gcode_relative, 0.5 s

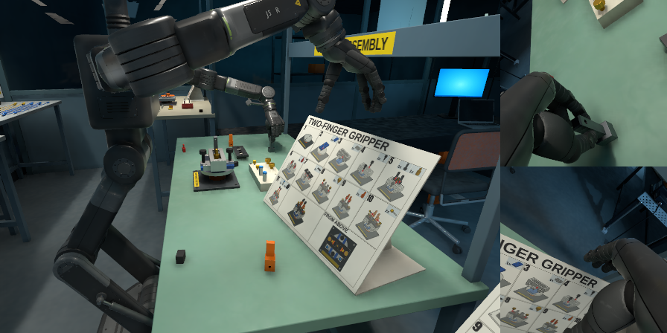R 510 -419 329, 0 0 -100, 100 0 0, 96, tips 15 -12 123, 21 106 124, 4 106 125, -13 107 122, -28 104 102. L 552 292 60, 0 0 -100, -14 99 0, 1, tips 15 -35 124, 16 -59 124, 7 -44 70, -10 -40 61, -21 -40 56. Base. Camera 181 -995 429, 19 92 -35, 98 -20 0

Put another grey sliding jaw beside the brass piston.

T2 G91 G1 X0.1 Y-0.3 Z32.1 A0.0 B0.0 C0.0 S0.0
T2 M100 (middle) 0.1 -0.2 -4.0
T2 M100 (ring) 0.2 -1.0 -4.0
T2 M100 (little) -0.6 0.1 -2.3
